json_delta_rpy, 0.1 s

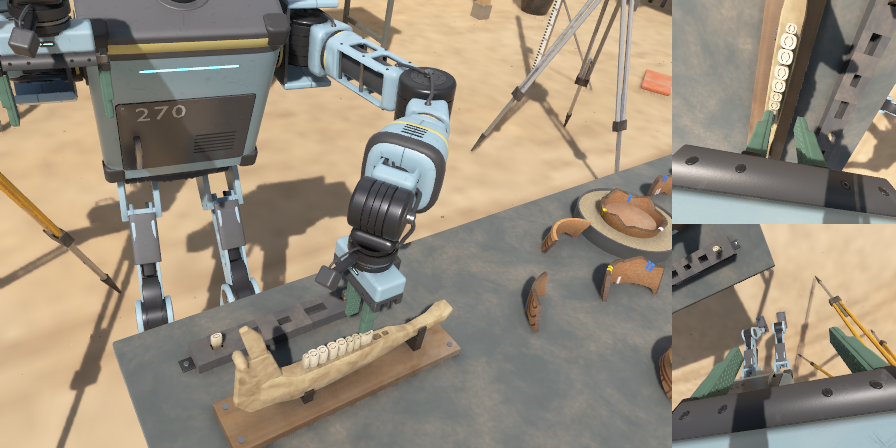R 326 -207 1162, 0 0 -100, 0 -100 0, 110. L 619 154 934, -1 0 -100, -99 -15 1, 28. Camera 1111 -160 1571, -69 36 -62, 38 92 11

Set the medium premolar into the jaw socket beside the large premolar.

{"left": {"position": {"x": -12.1, "y": -18.1, "z": 2.4}}}
